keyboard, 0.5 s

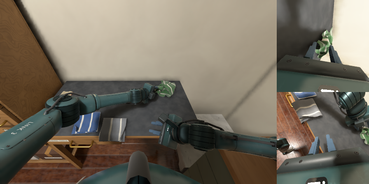R 66 441 258, -52 67 52, 32 -42 85, 24. L 105 482 541, 59 45 67, 30 -89 34, 42. Base. Head 0 42. Camera 1380, 0 67 74, 100 0 0

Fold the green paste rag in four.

L> d9 f1 w11
